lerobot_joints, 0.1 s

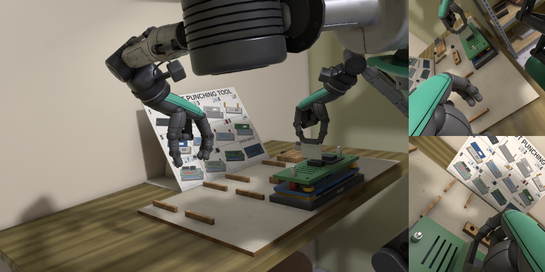R joints 12 16 -35 138 -6 -104 37, 376 -78 964, 4 0 -100, 100 -1 4, 22, tips 15 22 124, 15 73 125, 6 45 63, -10 43 55, -22 42 51. L joints 78 80 -78 101 122 -76 -75, 407 313 1001, -1 0 -100, 1 100 0, 48, tips 15 -15 124, 23 -78 125, 7 -78 126, -10 -40 66, -21 -39 59. Torso joints 307. Base. Camera -152 800 1178, 71 -67 -18, -70 -71 -9
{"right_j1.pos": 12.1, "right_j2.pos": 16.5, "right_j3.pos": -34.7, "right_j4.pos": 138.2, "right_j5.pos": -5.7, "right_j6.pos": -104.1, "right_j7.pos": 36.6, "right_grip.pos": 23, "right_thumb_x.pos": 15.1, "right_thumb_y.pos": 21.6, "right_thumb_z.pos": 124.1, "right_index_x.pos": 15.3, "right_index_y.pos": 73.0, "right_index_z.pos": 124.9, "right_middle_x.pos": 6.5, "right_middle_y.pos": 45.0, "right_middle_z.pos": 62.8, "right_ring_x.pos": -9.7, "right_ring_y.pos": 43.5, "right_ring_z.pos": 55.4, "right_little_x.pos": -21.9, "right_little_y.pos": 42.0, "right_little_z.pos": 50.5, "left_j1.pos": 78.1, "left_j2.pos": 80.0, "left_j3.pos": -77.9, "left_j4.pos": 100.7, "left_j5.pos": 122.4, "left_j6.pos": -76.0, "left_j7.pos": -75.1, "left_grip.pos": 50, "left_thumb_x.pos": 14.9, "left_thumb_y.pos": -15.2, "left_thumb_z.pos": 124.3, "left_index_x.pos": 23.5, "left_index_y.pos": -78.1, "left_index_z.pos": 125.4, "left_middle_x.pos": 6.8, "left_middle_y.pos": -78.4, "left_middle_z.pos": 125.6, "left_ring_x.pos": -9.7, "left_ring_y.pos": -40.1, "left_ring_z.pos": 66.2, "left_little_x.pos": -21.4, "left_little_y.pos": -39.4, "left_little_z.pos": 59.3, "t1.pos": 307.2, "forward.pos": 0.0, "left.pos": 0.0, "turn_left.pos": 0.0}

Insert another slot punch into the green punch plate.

{"right_j1.pos": 10.2, "right_j2.pos": 17.1, "right_j3.pos": -35.7, "right_j4.pos": 137.5, "right_j5.pos": -6.7, "right_j6.pos": -101.7, "right_j7.pos": 37.5, "right_grip.pos": 8, "right_thumb_x.pos": 16.0, "right_thumb_y.pos": 35.4, "right_thumb_z.pos": 121.1, "right_index_x.pos": 16.9, "right_index_y.pos": 58.9, "right_index_z.pos": 122.0, "right_middle_x.pos": 6.5, "right_middle_y.pos": 45.0, "right_middle_z.pos": 62.8, "right_ring_x.pos": -9.9, "right_ring_y.pos": 42.9, "right_ring_z.pos": 55.6, "right_little_x.pos": -21.4, "right_little_y.pos": 41.5, "right_little_z.pos": 50.9, "left_j1.pos": 78.1, "left_j2.pos": 80.0, "left_j3.pos": -77.9, "left_j4.pos": 100.7, "left_j5.pos": 122.4, "left_j6.pos": -76.0, "left_j7.pos": -75.1, "left_grip.pos": 50, "left_thumb_x.pos": 14.8, "left_thumb_y.pos": -15.5, "left_thumb_z.pos": 124.3, "left_index_x.pos": 23.5, "left_index_y.pos": -78.5, "left_index_z.pos": 125.4, "left_middle_x.pos": 6.8, "left_middle_y.pos": -78.6, "left_middle_z.pos": 125.4, "left_ring_x.pos": -9.8, "left_ring_y.pos": -40.3, "left_ring_z.pos": 65.6, "left_little_x.pos": -21.6, "left_little_y.pos": -39.5, "left_little_z.pos": 59.4, "t1.pos": 307.2, "forward.pos": 0.1, "left.pos": 0.0, "turn_left.pos": 0.0}
